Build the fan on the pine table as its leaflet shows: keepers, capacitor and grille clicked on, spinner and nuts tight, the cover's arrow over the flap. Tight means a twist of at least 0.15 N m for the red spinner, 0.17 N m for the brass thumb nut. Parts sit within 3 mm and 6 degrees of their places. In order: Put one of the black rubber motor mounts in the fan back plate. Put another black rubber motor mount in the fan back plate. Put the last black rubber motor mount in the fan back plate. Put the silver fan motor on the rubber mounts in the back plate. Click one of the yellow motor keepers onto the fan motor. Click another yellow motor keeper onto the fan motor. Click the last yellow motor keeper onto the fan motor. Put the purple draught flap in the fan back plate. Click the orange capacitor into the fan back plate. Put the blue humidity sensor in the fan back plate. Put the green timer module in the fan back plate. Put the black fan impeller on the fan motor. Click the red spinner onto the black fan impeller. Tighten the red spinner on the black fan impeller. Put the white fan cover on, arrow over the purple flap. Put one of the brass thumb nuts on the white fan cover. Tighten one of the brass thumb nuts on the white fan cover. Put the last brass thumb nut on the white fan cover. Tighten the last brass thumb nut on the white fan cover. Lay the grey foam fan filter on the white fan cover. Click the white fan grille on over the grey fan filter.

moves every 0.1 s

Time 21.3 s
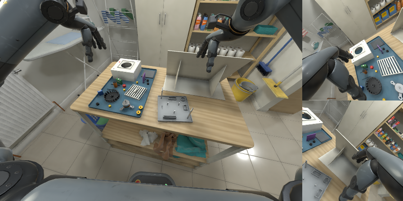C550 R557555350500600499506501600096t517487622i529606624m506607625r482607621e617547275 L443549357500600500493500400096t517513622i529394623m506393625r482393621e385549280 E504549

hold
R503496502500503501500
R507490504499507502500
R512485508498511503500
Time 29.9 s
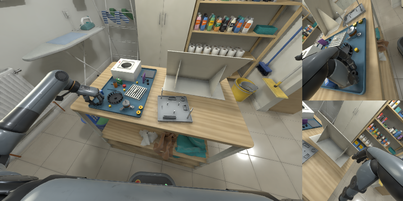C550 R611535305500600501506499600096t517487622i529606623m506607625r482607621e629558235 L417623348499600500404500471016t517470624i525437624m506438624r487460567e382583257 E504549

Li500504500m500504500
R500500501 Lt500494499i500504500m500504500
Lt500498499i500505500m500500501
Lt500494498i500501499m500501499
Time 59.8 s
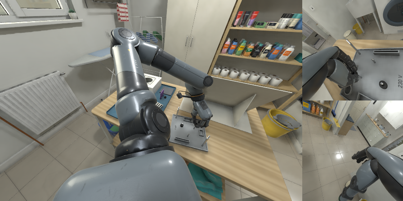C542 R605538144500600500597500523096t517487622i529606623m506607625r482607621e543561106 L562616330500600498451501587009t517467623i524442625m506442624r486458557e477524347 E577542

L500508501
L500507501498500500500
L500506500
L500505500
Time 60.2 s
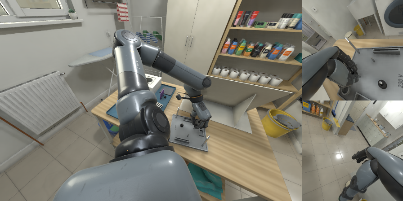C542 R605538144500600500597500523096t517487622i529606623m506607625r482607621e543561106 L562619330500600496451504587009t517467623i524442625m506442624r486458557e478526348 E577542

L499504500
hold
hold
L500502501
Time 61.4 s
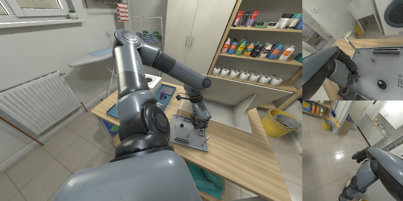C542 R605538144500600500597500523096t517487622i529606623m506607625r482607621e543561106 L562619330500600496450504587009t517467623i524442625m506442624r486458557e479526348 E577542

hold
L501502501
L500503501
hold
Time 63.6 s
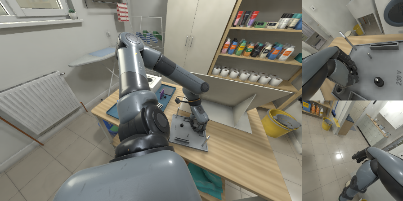C542 R605538144500600500597500523096t517487622i529606623m506607625r482607621e543561106 L562625330500600496451504587012t517469623i525441625m506442624r486458557e480528349 E577542

Lt500502500i500497500m500497500
Lt500503500i500497500m500496501
Lm500496501
L501498500m500495501
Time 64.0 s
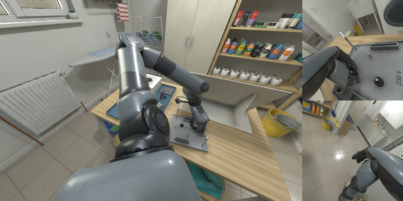C542 R605538144500600500597500523096t517487622i529606623m506607625r482607621e543561106 L562625330500600496451504587016t517472623i525438625m506441623r486458557e480528349 E577542

L501490500
L500480500t500501500i500497500m500493501r500500501
L498470500500501500500t500503500i501493500m500493501r500501505
L494463501501502500500m500495500
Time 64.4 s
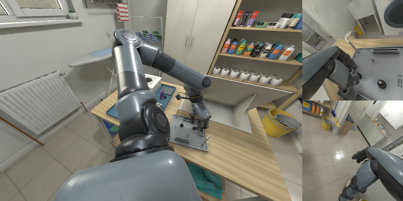C542 R605538144500600500597500523096t517487622i529606623m506607625r482607621e542561106 L562617330500600496451504587023t517473623i525435625m506433625r487458558e477525347 E577542

L484460506501504500500m500498500r500501505
L474461513500508500500r500501505
L465468521500511500500r500501505
L461477529500513500500
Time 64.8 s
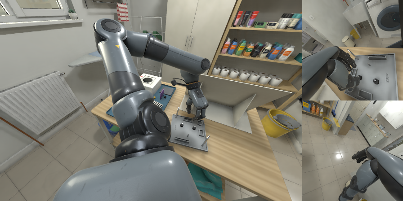C542 R605538144500600500597500523096t517487622i529606623m506607625r482607621e543561106 L554602334501600497459503591028t517475623i526431625m506431625r487459564e468518339 E577542

L462486535500514500500
L464492540500515501500
L467496544500516501500
L471499547501516501500
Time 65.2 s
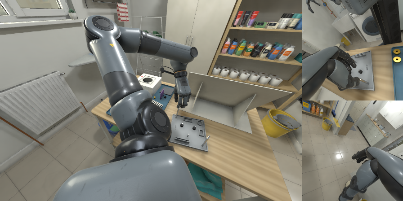C542 R605538144500600500597500523096t517487622i529606623m506607625r482607621e543561106 L536596352501600497482503598028t517475623i526431625m506431625r487460566e465517337 E577542

L475502550501516501500
L480504551501516501500
L486506553501515500500
L490509554501515500500
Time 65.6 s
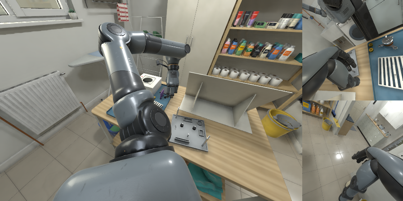C542 R605538144500600500597499523096t517487622i529606623m506607625r482607621e543561106 L527597374501600498505502600028t517475623i526431625m506431625r487460566e471522343 E577542

L495513554501515501500
L500516552501515501500
L505521547502513501500
L508526539502510501500
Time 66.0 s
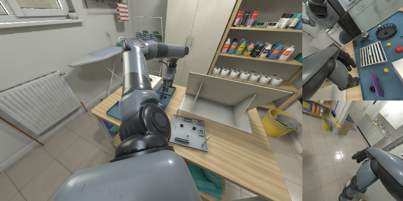C542 R605538144500600500597499523096t517487622i529606623m506607625r482607621e543561106 L526603396500600498526502597028t517475623i526431625m506431625r487460566e486534352 E577542

L506526524502507500500
L503523512
L501513504
L500504501
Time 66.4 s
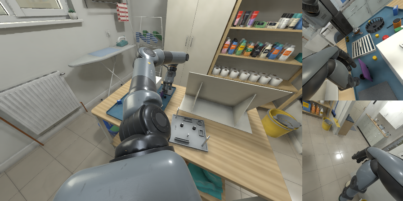C542 R605538144500600500597500523096t517487622i529606623m506607625r482607621e542561106 L528612403500600499532500595028t517475623i526431625m506431625r487460566e494541355 E577542

L500501500
hold
hold
hold
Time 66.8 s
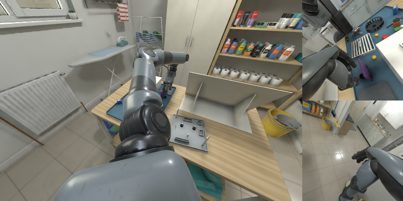C542 R605538144500600500597500523096t517487622i529606623m506607625r482607621e542561106 L528612403500600500532500595028t517475623i526431625m506431625r487460566e494541355 E577542

L499508497
L499517495500501500500
L499522496
L499522497
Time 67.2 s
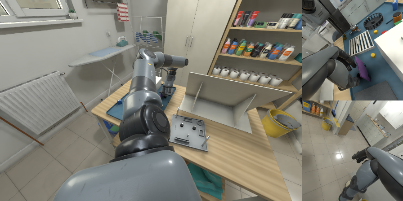C542 R605538144500600500597500523096t517487622i529606623m506607625r482607621e543561106 L528619402500600500533500594028t517475623i526431625m506431625r487460566e494542355 E577542

L500520499
L500517500
L500513500
L499509500
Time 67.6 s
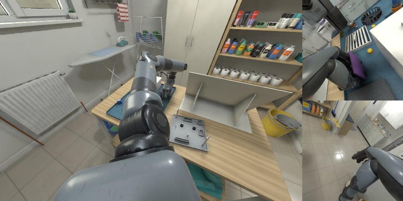C542 R605538144500600500597500523096t517487622i529606623m506607625r482607621e542561106 L528626401500600500533500594028t517475623i526431625m506431625r487460566e496546356 E577542

L500505500
Lt500498500i500504500m500503500
Lt500495500i499505500m500505500
Li499505500m500505500
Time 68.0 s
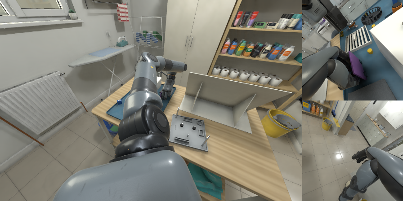C542 R605538144500600500597500523096t517487622i529606623m506607625r482607621e543561106 L528626402500600500533500594022t517472623i525433625m506434625r487460566e496546356 E577542

Lt500496500i499507500m500505500
Lt500496500i499507499m500505500
Li499507499m500505500
Lt500496500i499508499m500505500
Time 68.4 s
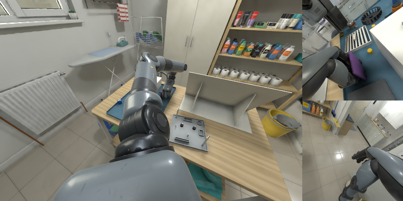C542 R605538144500600500597500523096t517487622i529606623m506607625r482607621e543561106 L528626402500600500533500594013t517469623i525439625m506439625r487460566e496546356 E577542

L500503501500500500500t500499500m500501500
Lt500498499i500501499m500502499
Lt500493498i500502499m500503498r500500498
Lt501487496i500504498m500506497r500500497
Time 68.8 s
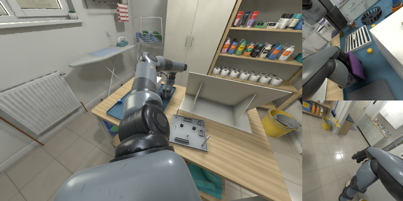C542 R605538144500600500597500523096t517487622i529606623m506607625r482607621e543561106 L527626402500600500533500594011t517468623i525440625m506441624r487460565e496546356 E577542

Li500505498
Li499506498r500500497
Lm500506498r500500497
hold
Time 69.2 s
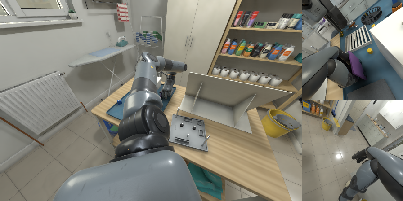C542 R605538144500600500597500523096t517487622i529606623m506607625r482607621e543561106 L527626402500600500533500594009t517466623i525440624m506441624r487460562e496546356 E577542

Lr500500497
hold
L501500501
L501492500r500499498
L500482500
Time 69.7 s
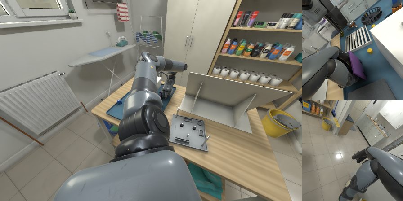C542 R605538144500600500597500523096t517487622i529606623m506607625r482607621e542561106 L528625401500600500533500594009t517466623i525441624m506441625r487459559e495545355 E577542

L498475497500499500500
L496474491500496500500r500499499
L492476478500491500500
L489479465500487500500
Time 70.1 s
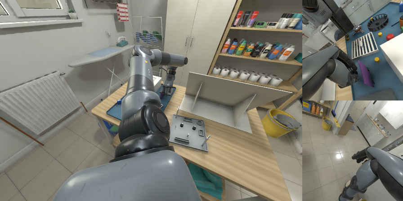C542 R605538144500600500597500523096t517487622i529606623m506607625r482607621e542561106 L526615397500600500526500596009t517466623i525441624m506441625r487458557e488537353 E577542

L490482458500484500500
L493484455499482500500
L498487454499482500500e470474478
L502489454499482500500
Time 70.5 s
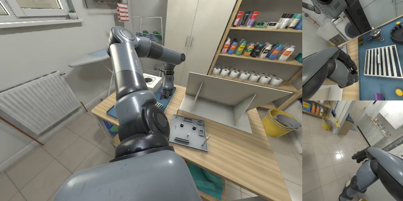C542 R605538144500600500597500523096t517487622i529606623m506607625r482607621e543561106 L523608378499600501501499600009t517466623i525441624m506441625r487458557e474523344 E577542

L505490455499482500500
L507490456499482500500
L511491456499482499500e478488479
L515492458499481499500e475498482
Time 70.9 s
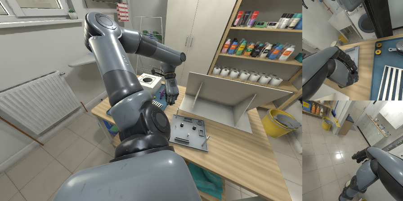C542 R605538144500600500597500523096t517487622i529606623m506607625r482607621e543561106 L526603359499600501474499597009t517466623i525441624m506441625r487458557e464515334 E577542

L518494459499481499500e474506485
L520495461499482500500e479506488
L524496462499482500500
L528497464499482499500
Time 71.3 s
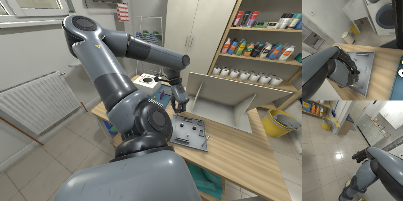C542 R605538144500600500597500523096t517487622i529606623m506607625r482607621e543561106 L534601343499600501452499588009t517466623i525441624m506441625r487458557e455516329 E577542

L531500466499482499500
L532504468500483499500
L533511474500484499500
L531517480500486499500
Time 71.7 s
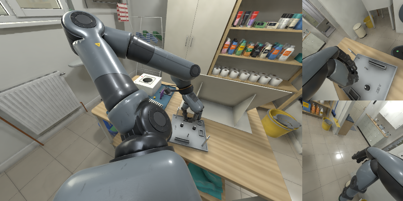C542 R605538144500600500597500523096t517487622i529606623m506607625r482607621e543561106 L549603328499600500428499570009t517466623i525441624m506441625r487458557e458514330 E577542

L521519488500491499500e520496511
L510518494500496499500e516496508
L504511498e509499505
L501503500500499499500
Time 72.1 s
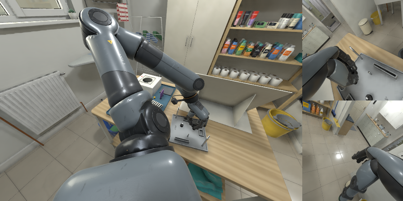C542 R605538144500600500597500523096t517487622i529606623m506607625r482607621e542561106 L555610324499600500423499563009t517466623i525441624m506441625r487458557e465513334 E577542

L500500500
hold
hold
L501500500
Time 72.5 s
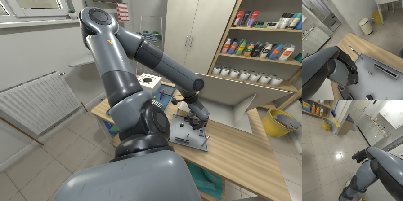C542 R605538144500600500597500523096t517487622i529606623m506607625r482607621e543561106 L555610324500600500422500563009t517466623i525441624m506441625r487458557e465513333 E577542

L501500500500501500500 B500500502
R501500501 L501500500 B500500503
R502500503500499500500 L501500499 B500500505
R502500503 L502500499 B500500507
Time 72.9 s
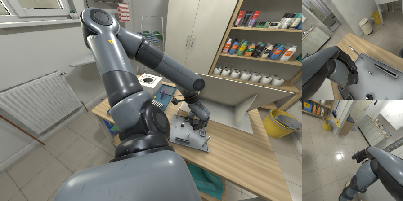C542 R606538144500600500597500523096t517487622i529606623m506607625r482607621e543561106 L556610324500600500423500564009t517466623i525441624m506441625r487458557e465513334 E577542

R502500503 L502500498500501500500 B500500508
R502499503 L503500498 B500500509
R501499503500499500500 L505500497500501500500 B500500510
R501500502 L506500496500502500500 B500500511
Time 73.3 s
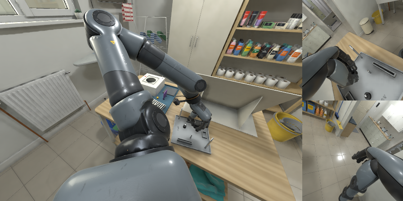C542 R606538146500600500597500524096t517487622i529606623m506607625r482607621e543560106 L557610323500600500424500565009t517466623i525441624m506441625r487458557e467514335 E577542

R501500502 L507500495 B500500512
R501500502 L507500495500502500500 B500500513
R501500502 L507500495500503500500 B500500514
R501500502500499500500 L508500494500503500500 B500500515
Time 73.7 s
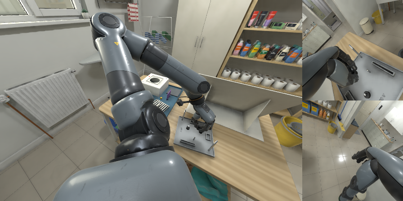C542 R607538146500600500597500524096t517487622i529606623m506607625r482607621e543560106 L560610321499600500426499567009t517466623i525441624m506441625r487458557e469515338 E577542

R501500502 L509500493500502500500 B500500516
R502500502 L510500492500503500500 B500500517
R502500502 L510500492500503499500 B500500518
R501500502 L510500491500503499500 B500500519
